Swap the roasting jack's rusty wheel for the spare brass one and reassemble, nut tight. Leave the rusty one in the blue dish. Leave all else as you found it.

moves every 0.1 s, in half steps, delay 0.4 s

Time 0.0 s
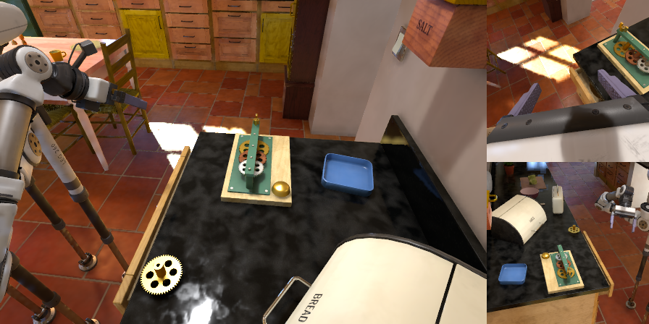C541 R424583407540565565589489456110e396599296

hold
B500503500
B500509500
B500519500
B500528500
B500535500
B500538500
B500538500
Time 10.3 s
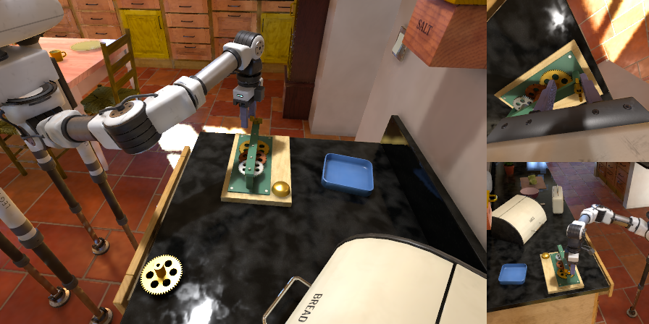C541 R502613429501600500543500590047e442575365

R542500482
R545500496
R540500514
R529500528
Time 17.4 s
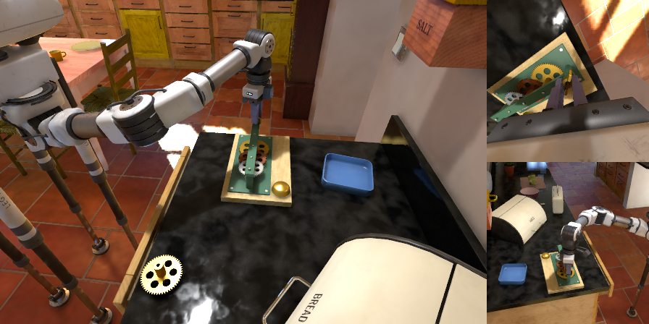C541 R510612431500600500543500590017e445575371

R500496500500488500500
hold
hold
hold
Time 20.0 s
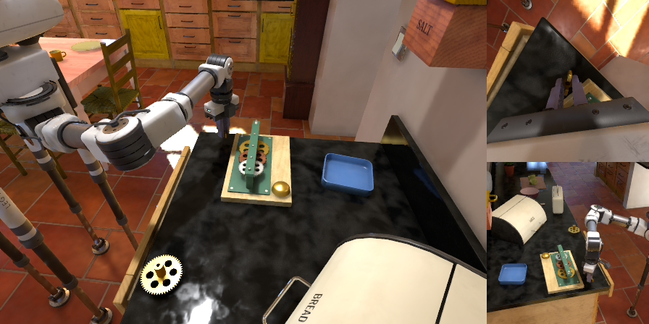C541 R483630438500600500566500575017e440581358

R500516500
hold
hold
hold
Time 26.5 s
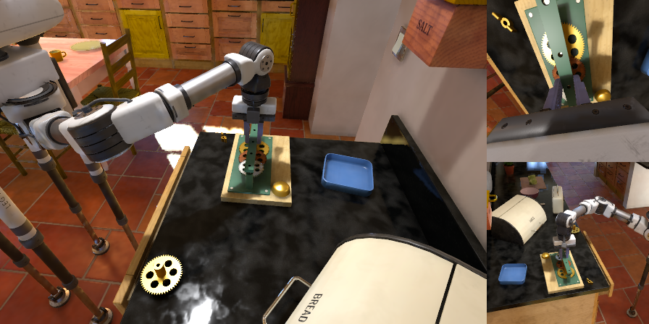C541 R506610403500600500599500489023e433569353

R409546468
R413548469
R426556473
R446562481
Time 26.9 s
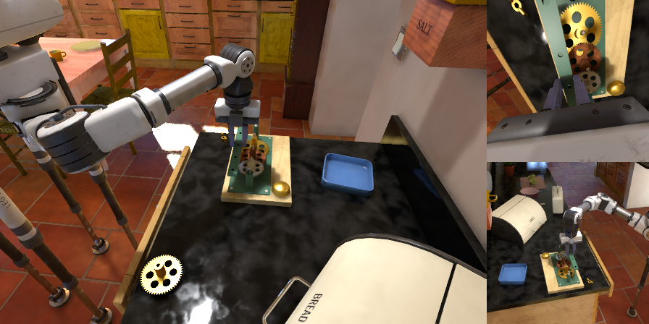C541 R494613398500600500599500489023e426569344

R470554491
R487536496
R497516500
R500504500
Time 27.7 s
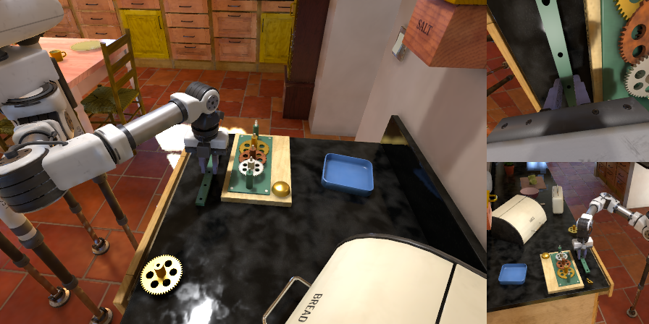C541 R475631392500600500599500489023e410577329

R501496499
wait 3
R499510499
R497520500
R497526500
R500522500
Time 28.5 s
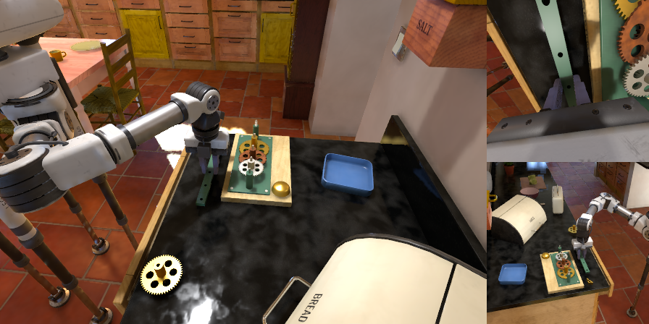C541 R476631391500600500599500489023e410577329

R500512500
hold
hold
R500506500500500500513
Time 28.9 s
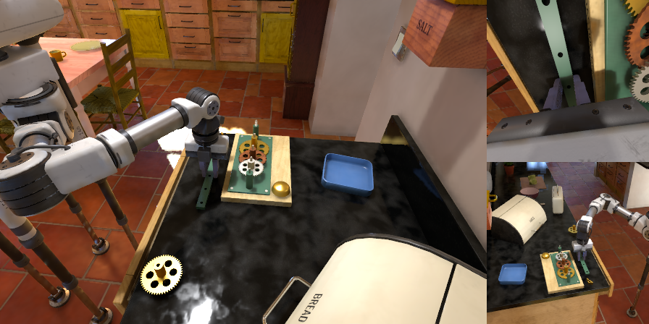C541 R475635391500600500599500489023e410579328

hold
hold
hold
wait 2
R500494500
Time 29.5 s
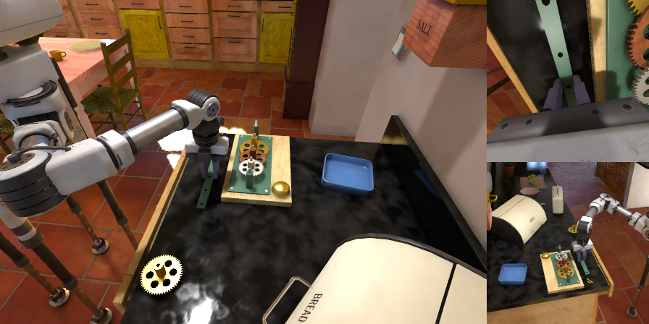C541 R475636391500600500599500489025e411580328

R500480500
R506460500503506497500
R513446501508516491500
R520448500511526486500
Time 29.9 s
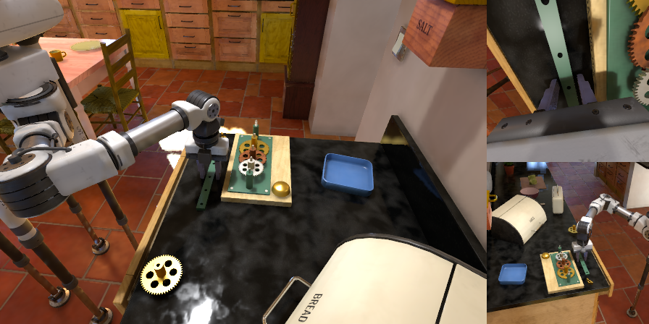C541 R475636391500600500599500489036e410580328

R524460501514530483500
R525470502515532481500
R527478501515534481500
R527480501515534481500
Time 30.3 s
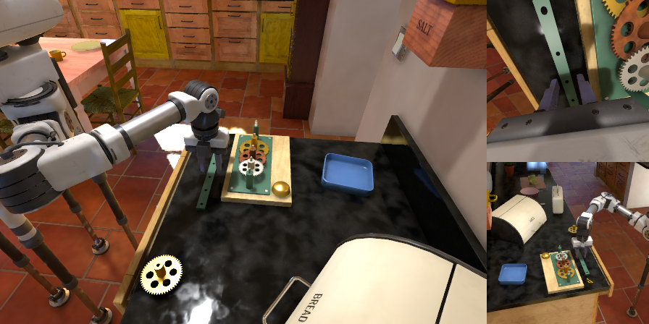C541 R477628391504600503598497482036e409577328

R525482500515534481500
R525480500515534481500
R527480498515534481500
R527480498515534481500
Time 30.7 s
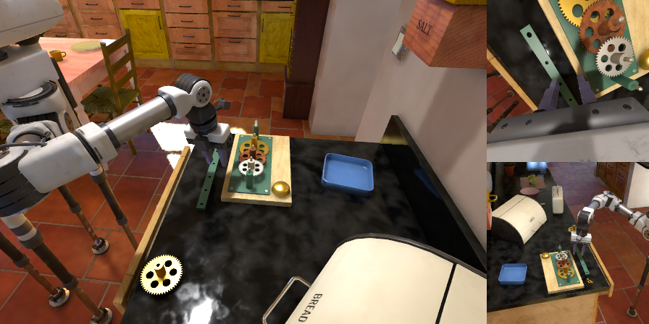C541 R483621392520597511589487457036e404576325

R527480498515532481500
R527480498515532481500
R527480498515534481500
R525480497515534481500
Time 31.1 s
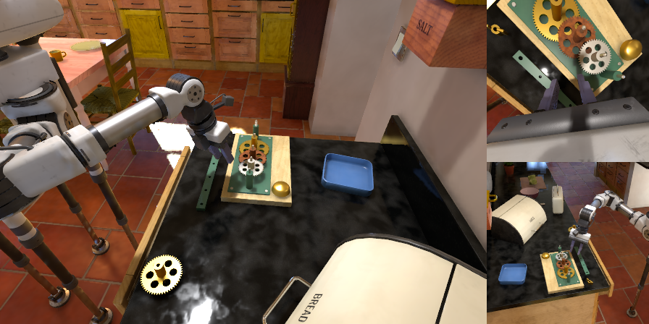C541 R487618391533593515576483438036e401577324

R525480497514534480500e493504496
R525478494514534480500e494504497
R525480497515532481500e497498500
R525478494515532481500e499496501
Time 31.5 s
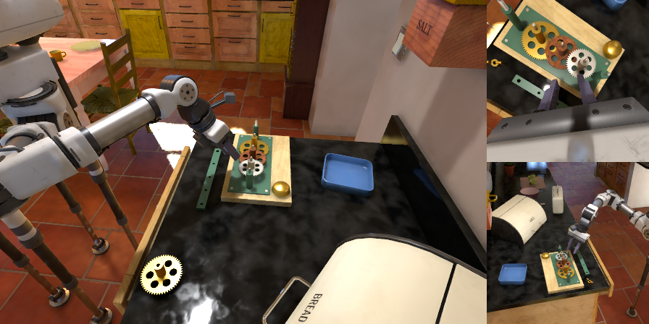C541 R493614391548586514557481420036e398577322

R524478495515534481500
R524480495515534481500
R524480495515534481500
R525480494515534481500
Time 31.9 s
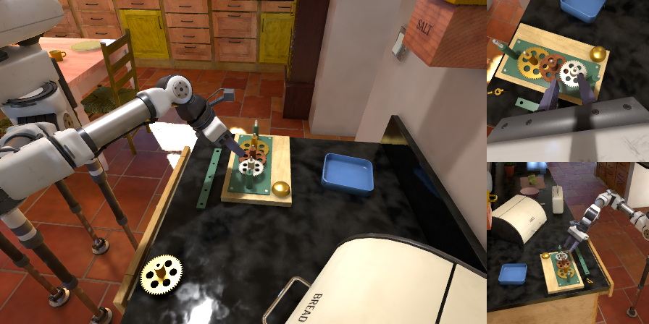C541 R499609390564577509532485406036e396576322

R525480494515534481500
R521486495512530484500
R515498496510522487500
R508506497506514491500
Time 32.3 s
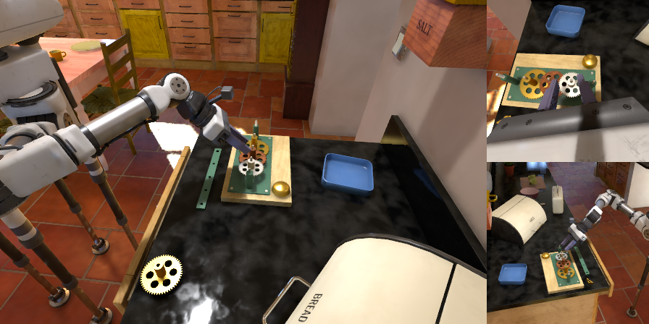C541 R503605389574567500507493401036e398576323

hold
R501502501501502499500
R500500500
hold
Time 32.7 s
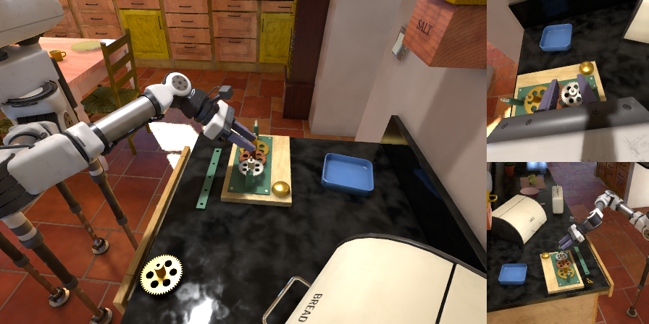C541 R507604388579560492490500400036e401577324

hold
R501514499
R500530497
R500554497
R499568499
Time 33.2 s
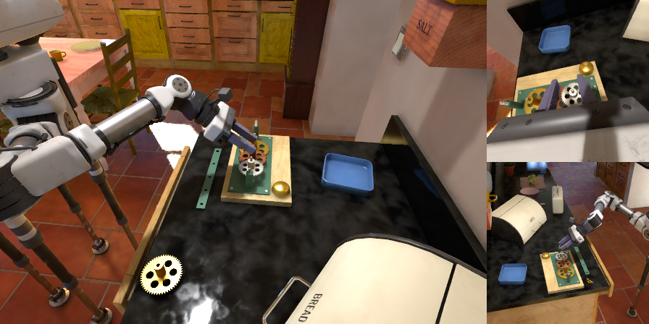C541 R507604388580560492489500401036e402578324

R500562500
R500542500
R500520500
R499508501499500501500
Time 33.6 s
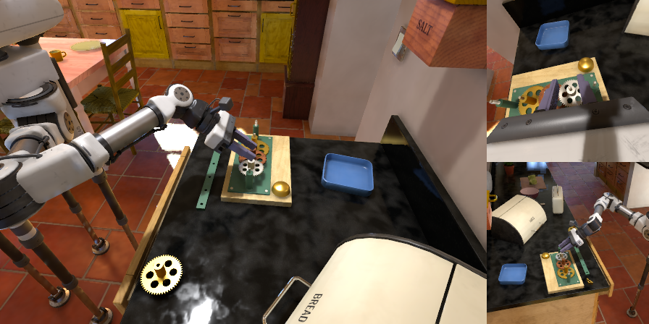C541 R507613387580560492489500401036e402583323

hold
R500500500500500500464
hold
hold
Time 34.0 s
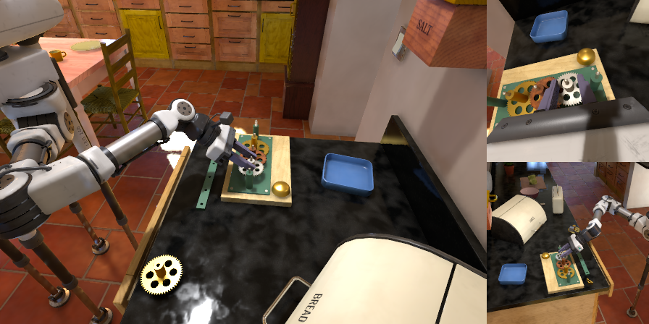C541 R507619387580560491489500401036e402586322

hold
hold
hold
hold
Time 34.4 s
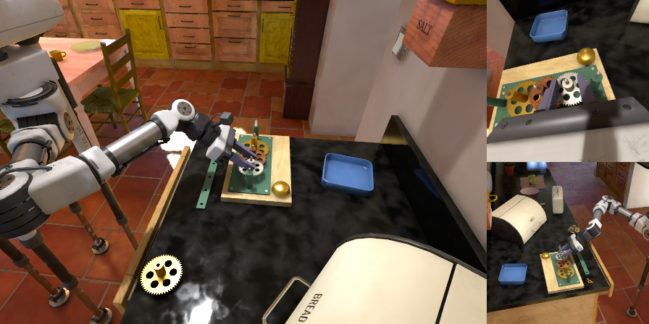C541 R507619387580560491489500401025e402586322

hold
R500486500e499486501
R500470500e497476503
R500448500e496468504
R499436499e494466506
R500426497
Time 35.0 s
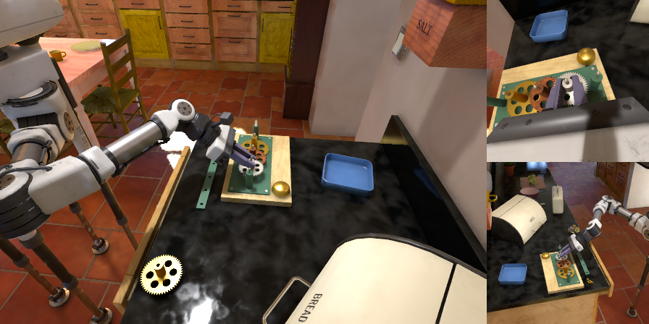C541 R507619387579560491489500401018e402585322

R500428494
R498440470500506500500
R495456439500512500500
R490480410500518500500
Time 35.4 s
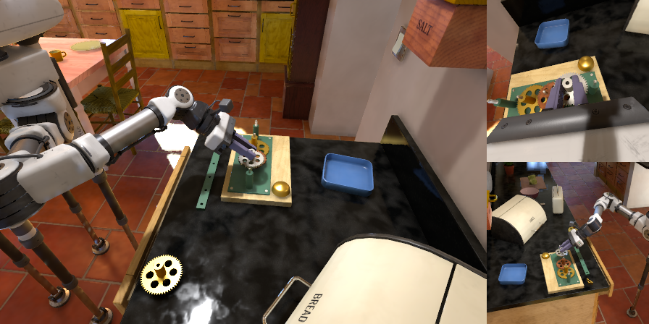C541 R507609387579560492489500401018e402580323

R488498391499522499500
R487510381499524499500
R485516383500524500500e446510481
R487534393500522500500
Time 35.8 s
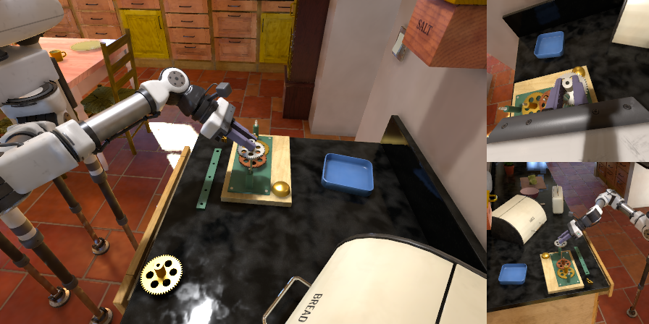C541 R506598377578561486482500402018e396575322

R489554408500518500500
R493578438500512500500
R495586468500506500500
R498572490
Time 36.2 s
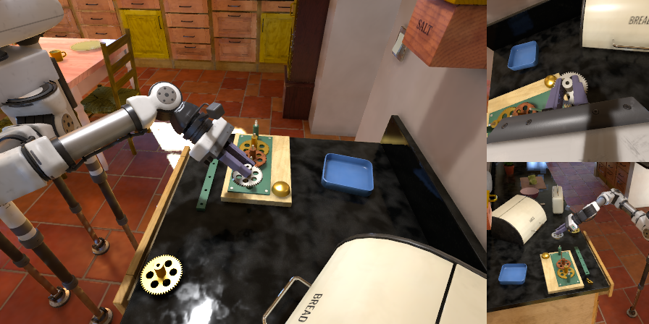C541 R503602353575560474467500406018e385578318

R499548499500502500500
R499522501
hold
hold
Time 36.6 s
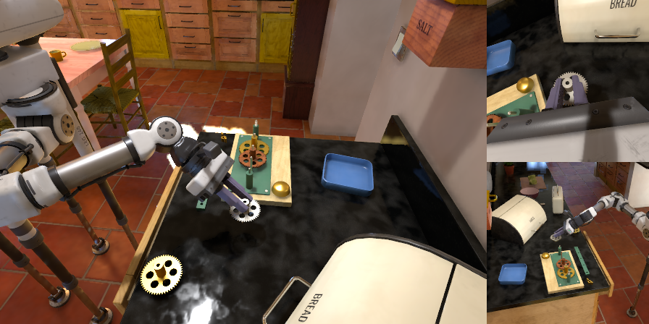C541 R502618344574560469461500408018e382588315

hold
R500504500
R500512500
R500520500
R499522501e499508499
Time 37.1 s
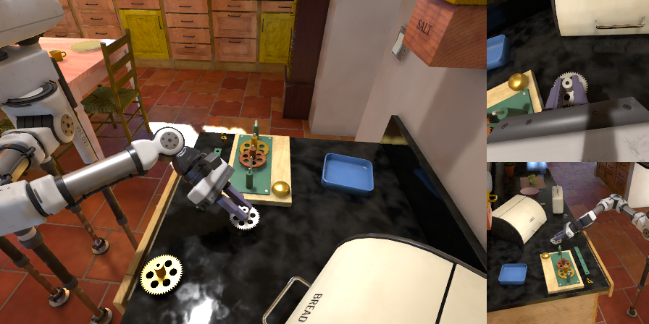C541 R502621345573560469461500408018e382589315

R499520501e499506499
R500514500e499506499
Re499504499
hold
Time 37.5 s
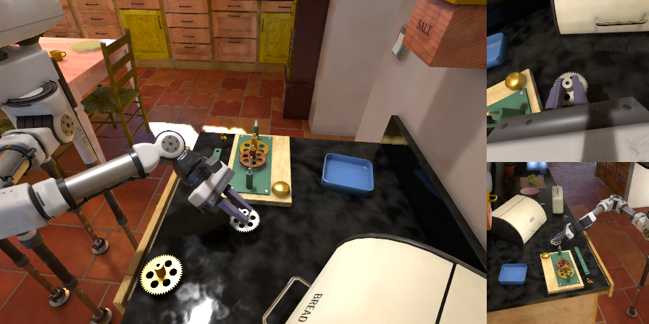C541 R502624345573560469461500408018e382591315

hold
R500504500500500500518
hold
hold
hold
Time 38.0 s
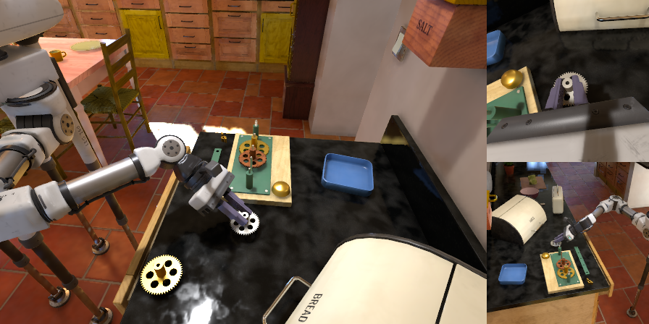C541 R502626345574560469461500408018e382592315

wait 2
R500492500
R500480500
R501460504
R504438510500498500500
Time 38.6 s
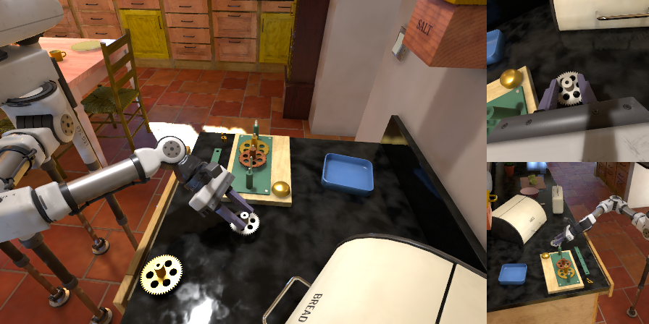C541 R502626345574560469461500408036e382592315

R516432532500492500500
R531446560499486499500e543468516
R542466588500482497500e558476520
R544478601500480497500
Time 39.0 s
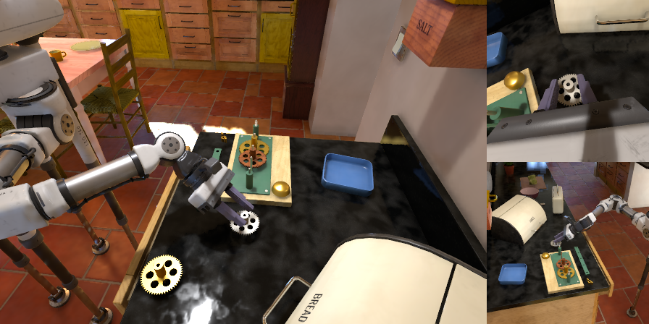C541 R502621345574560469461500408036e382588315

R536480607500478497500
R523480609499478496500
R507478610499478496500
R492480612500478497500e539480523
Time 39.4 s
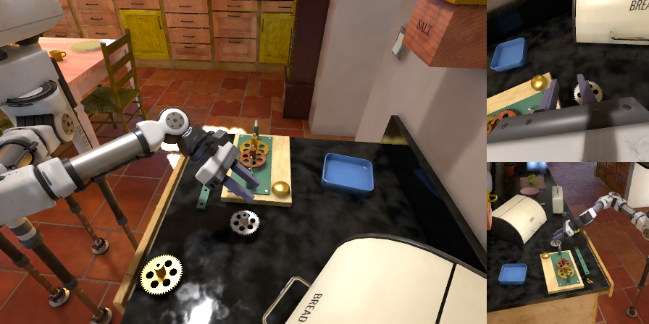C541 R508611356576559475469500405036e389584318

R482480608500478497500e533482521
R478482601500480497500e531488519
R483492578500486497500e527494515
R488508550500490500500
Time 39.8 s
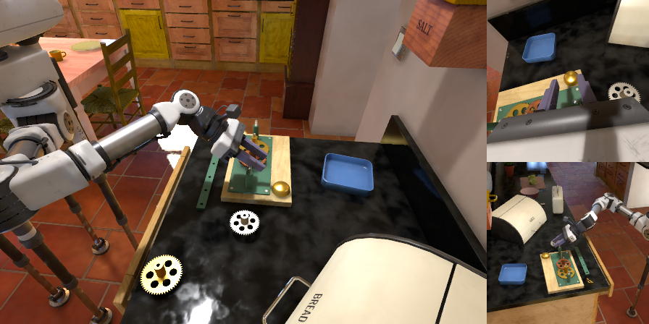C541 R513607380581557488485500401036e403581324

R495514523
hold
hold
hold
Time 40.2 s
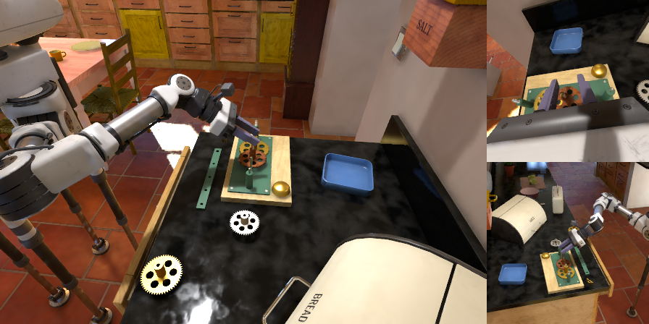C541 R509604397583556497496500400036e407579326

R500500500
hold
hold
R500512500
R500528500
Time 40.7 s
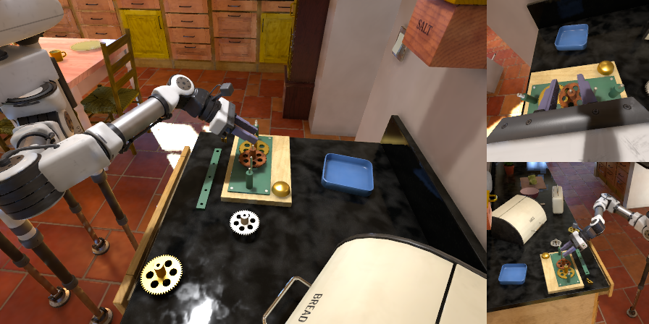C541 R508606400583556498498500400036e408579327

R500552500
R500566500
R499560501
R500542503501500499500
R500520500
R500508500
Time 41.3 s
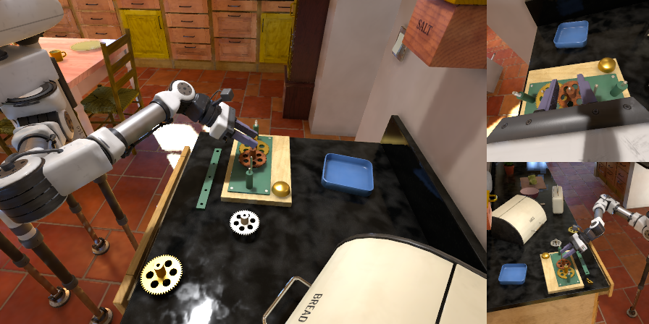C541 R509613400583556498498500400036e409584326

hold
R500498500500500500464
hold
hold
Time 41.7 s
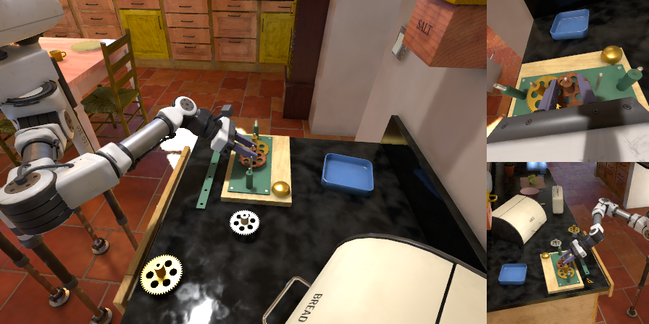C541 R509620401583556499498500400036e410588326

R500500500
hold
hold
hold
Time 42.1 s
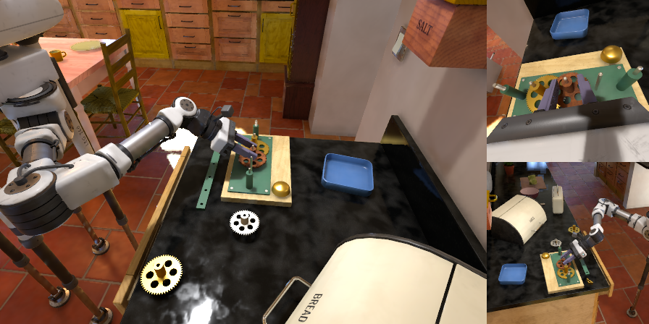C541 R508620400583556499498500400022e410588326

hold
R500486500
R500468500e497476503
R500444500e494458506
R500430500e494458506
R500424500e494460506
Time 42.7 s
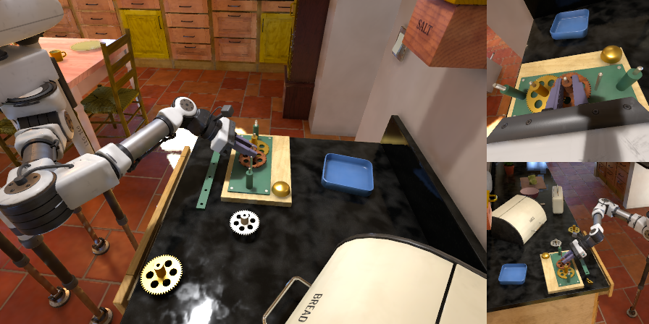C541 R508620400583556499498500400018e409588326

R507428498
R538448492
R573470490
R602498487500502500500
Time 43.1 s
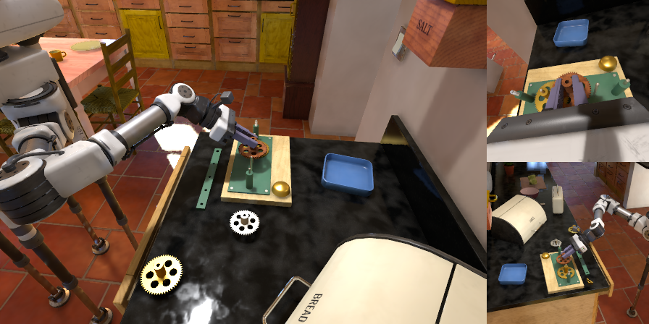C541 R509607401583556499498501400018e408580327

R614514485
R619522484499502499500
R619522484500502497500
R617520485500502497500e562520551
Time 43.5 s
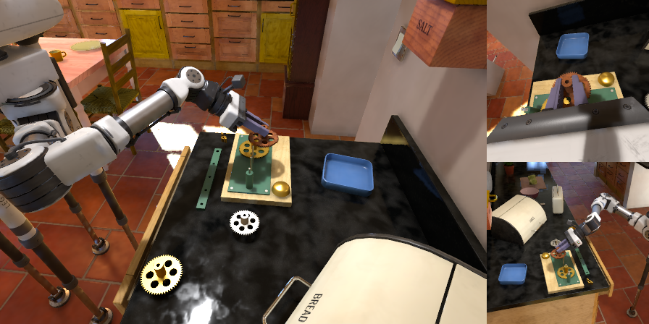C541 R518600399583556499498501400018e411578329

R619522484e562518557
R619520484499502499500e560516564
R619522484
R613522487
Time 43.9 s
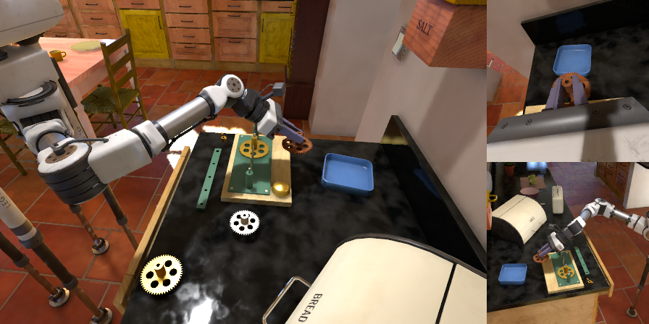C541 R545605395583556497496501400018e426583340

R602524487501502499500
R569528492
R535530495499502499500
R511520497
